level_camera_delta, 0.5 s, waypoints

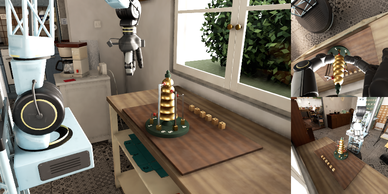R -69 244 1013, 1 100 0, 10 0 100, 24, tips 0 -25 158, 30 124 157, 0 22 160, -30 122 160. Base. Camera 529, -1 33 94, 100 2 0

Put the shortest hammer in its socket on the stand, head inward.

done
